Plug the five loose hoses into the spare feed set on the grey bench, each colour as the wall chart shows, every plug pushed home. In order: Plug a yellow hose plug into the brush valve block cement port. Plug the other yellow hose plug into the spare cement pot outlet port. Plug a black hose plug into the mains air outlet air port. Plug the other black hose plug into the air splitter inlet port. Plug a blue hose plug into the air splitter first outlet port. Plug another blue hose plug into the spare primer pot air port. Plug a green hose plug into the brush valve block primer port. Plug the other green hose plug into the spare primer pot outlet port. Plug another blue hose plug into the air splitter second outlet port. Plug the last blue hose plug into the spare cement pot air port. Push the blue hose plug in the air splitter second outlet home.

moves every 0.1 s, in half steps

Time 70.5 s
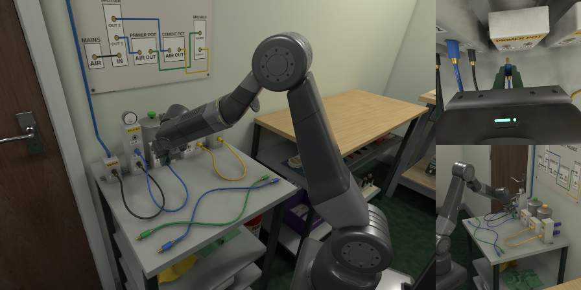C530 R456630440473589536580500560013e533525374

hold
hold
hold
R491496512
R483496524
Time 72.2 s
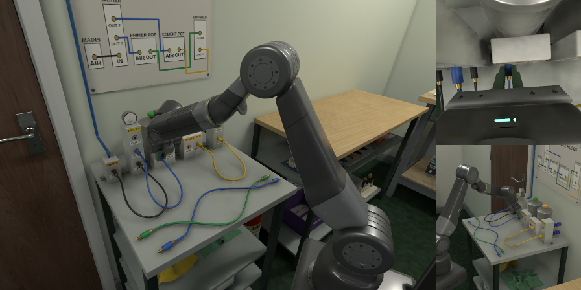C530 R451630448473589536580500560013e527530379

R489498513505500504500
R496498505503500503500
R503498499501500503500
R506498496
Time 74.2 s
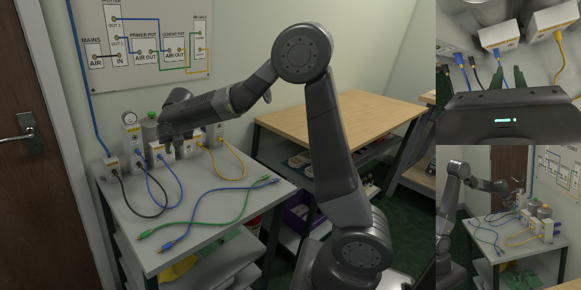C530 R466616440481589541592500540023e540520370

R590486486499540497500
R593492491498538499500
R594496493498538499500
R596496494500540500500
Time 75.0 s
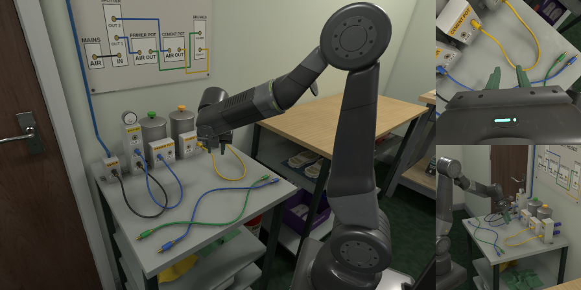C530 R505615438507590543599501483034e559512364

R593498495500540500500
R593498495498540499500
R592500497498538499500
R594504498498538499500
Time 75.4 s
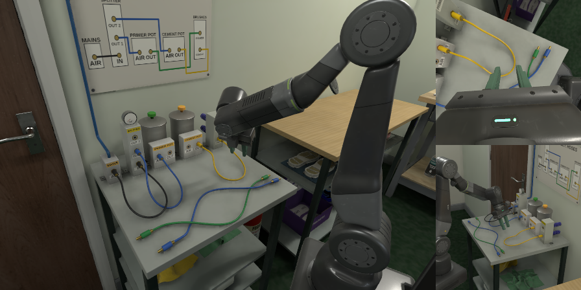C530 R525615437518590538590501456034e567510362

R593510495501540498500
R589520496501540498500
R576536496500540500500
R563548495500538500500
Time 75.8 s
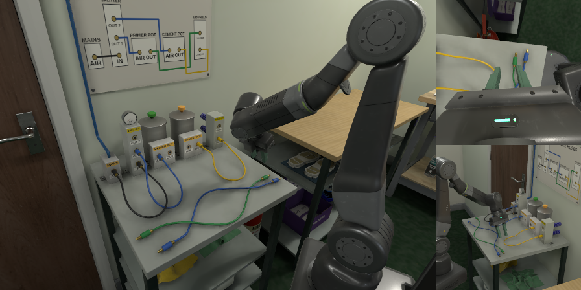C530 R543621436529590531572501431034e570510362

R542550496500534500500
R525540496500528500500
R510524497498516499500
hold
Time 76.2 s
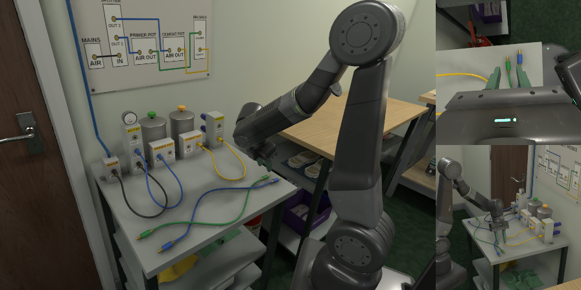C530 R547628436534591525560500420034e566511367

hold
hold
hold
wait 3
R503518503500500500489
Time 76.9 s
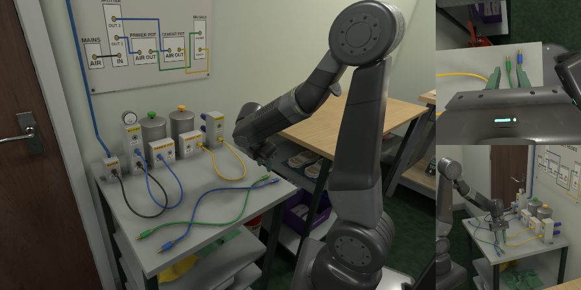C530 R547628436534591525560500420034e566511368

R504536506
R505546508
R504544506
R503542503
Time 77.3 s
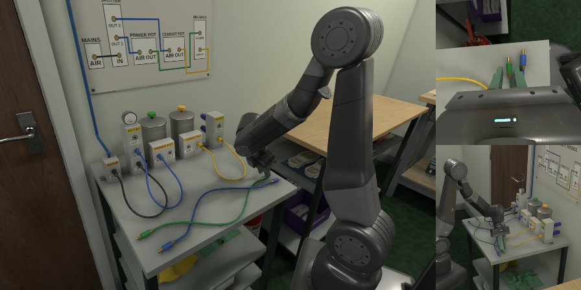C530 R548638437534591525560500420023e560514373

R502536501
R503522499
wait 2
R501502498500500500477
hold
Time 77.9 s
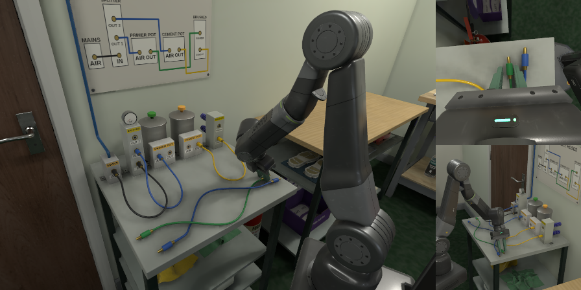C530 R548641438534591526560500420023e557515376

hold
hold
hold
hold
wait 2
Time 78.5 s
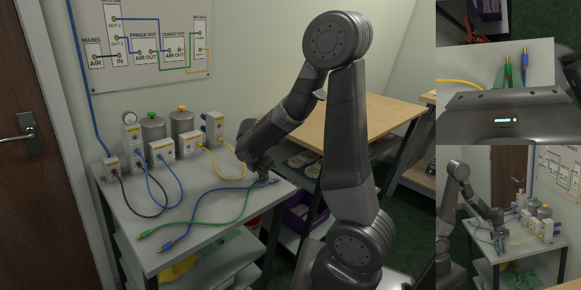C530 R548641437534590526560500420013e557515376

R499480502500494500500
R495458507500488500500
R492442510500478500500
R490440511500468500500
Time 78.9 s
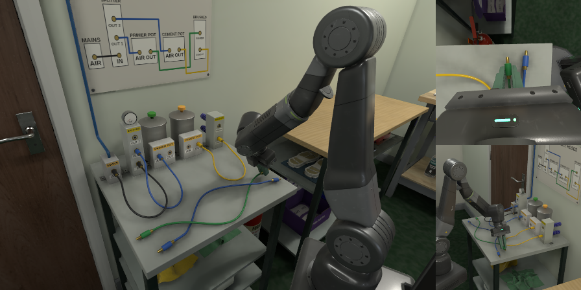C530 R547634439531591528567500426013e562513372

R489438513500462500500
R488440515500462500500
R485442518500462500500
R481446523502462501500
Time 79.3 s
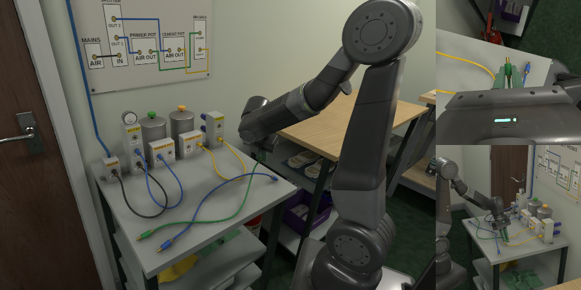C530 R545622442522591536585500448013e571510364

R476450530502462501500
R473456535500462500500
R469464538500462500500
R466472541500462500500
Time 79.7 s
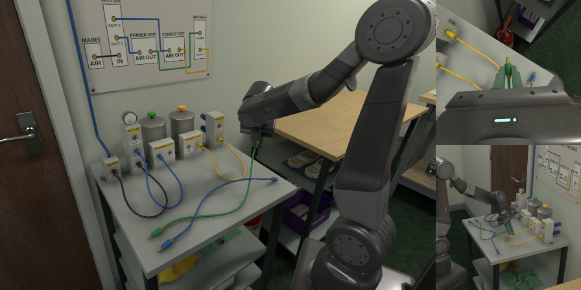C530 R539612450511591541596500474013e574509362

R462482546500462500500
R462490548500462500500
R462496548500462500500
R462498548502460501500
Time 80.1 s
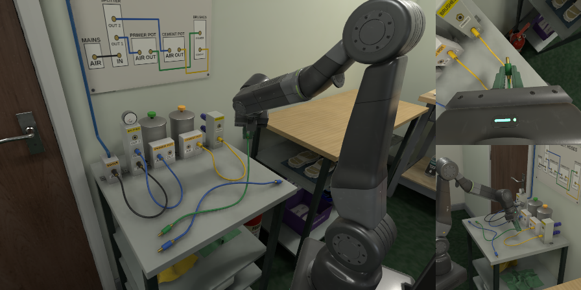C530 R531610460499591542600500502013e571510367

R462502548502460501500
R462504548500462500500
R462506548500462500500
R462510546500462500500
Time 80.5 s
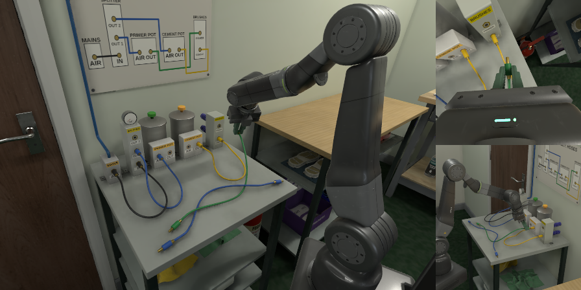C530 R522611470487591540595500530013e566513375

R465514545502462501500
R465516543502462501500
R469516538500466500500
R476516530500472500500
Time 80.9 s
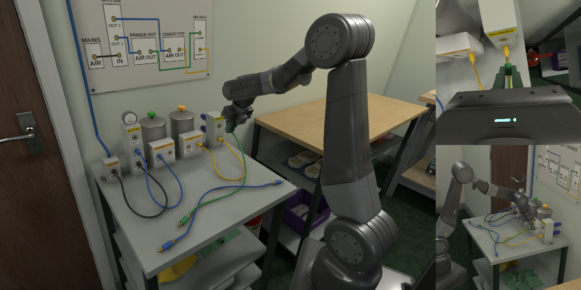C530 R515614479478590536585500552013e561517385

R488510515502484501500
R497500503
hold
hold
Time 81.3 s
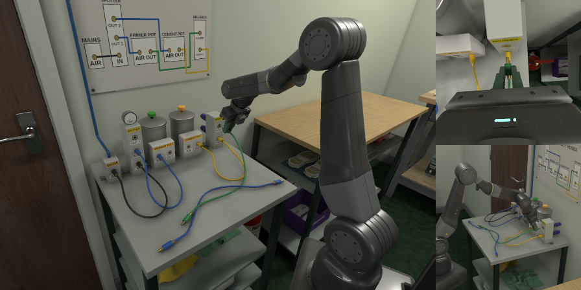C530 R513616482474590535580500560013e560518387

hold
hold
R501498496
hold
R501498496
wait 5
R491498512498500499500
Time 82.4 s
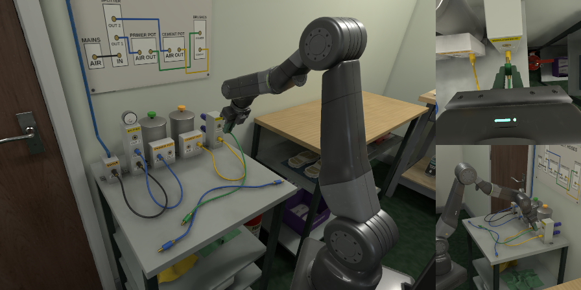C530 R513616482474590535580500560013e560518387

R483498524497500497500
R480498527
R484498520
R488496517
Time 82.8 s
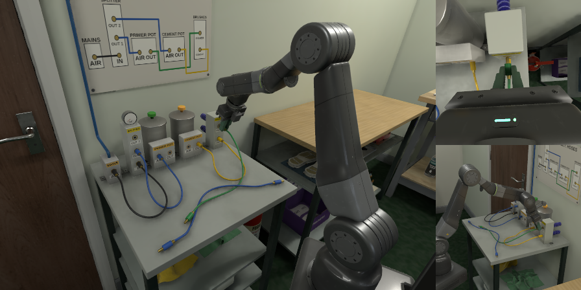C530 R509616487475591533580500560013e557521392

R488498515501500503500
R486498516503500503500
R485498518
R484498522
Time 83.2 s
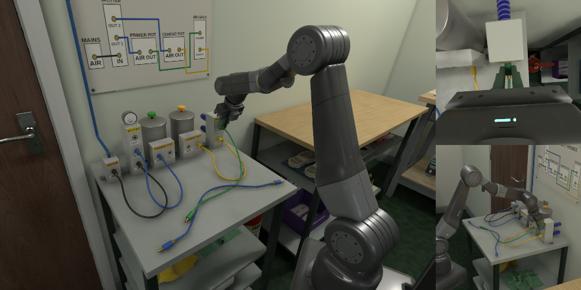C530 R508616490475591533580500560013e555522394

R484498520505498504500
R484498522
R481498523
hold
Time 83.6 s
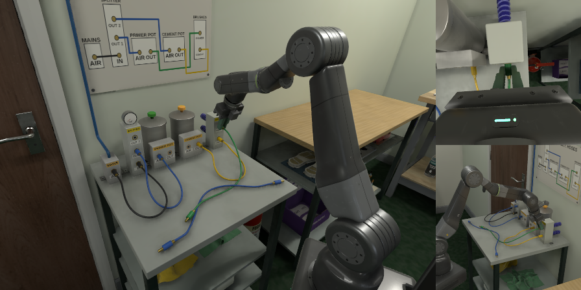C530 R507616490475592532580501560013e555523395

R484498522
R489498513507500505500
R496498505506500502500
R501498498504500501500
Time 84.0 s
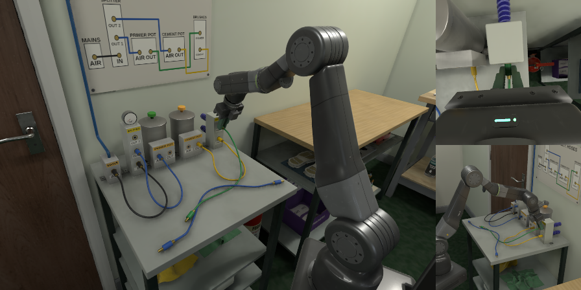C530 R507616490476591532580500560013e555523394

R505498493
R505498493
hold
hold
R505498493498500499510
